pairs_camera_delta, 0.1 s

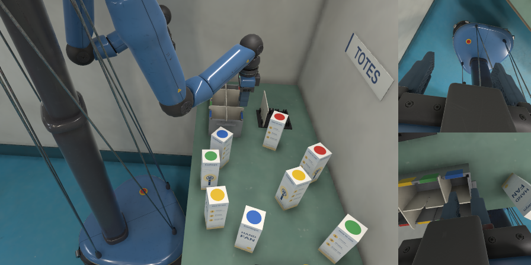R 170 -122 1012, 0 71 70, -4 70 -71, 22. L -148 -279 1143, -3 71 70, 45 64 -63, 94. Base. Camera 806, 3 -71 -70

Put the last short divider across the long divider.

R: position x=+20 y=-6 z=+14 rotation rx=+0.4 ry=-9.2 rz=-11.4 | L: position x=+0 y=+0 z=+1 | base forward=+0 left=+0 turn_left=+0.0
